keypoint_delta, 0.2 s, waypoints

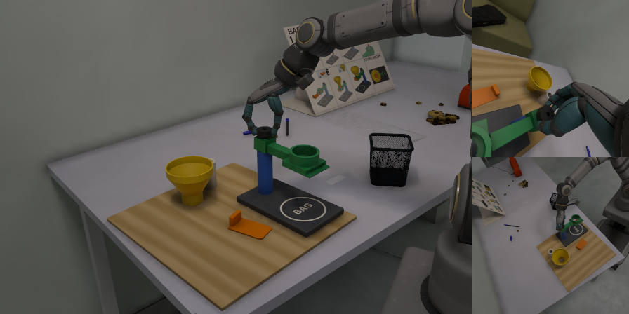R 42 358 889, 1 100 0, -96 1 28, 26, tips 12 19 104, 18 58 105, 3 58 105. Base. Camera 532, -2 43 90, 100 5 0

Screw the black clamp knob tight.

R502501501472500488522499512t501510498i500495499m500497499 B500500500
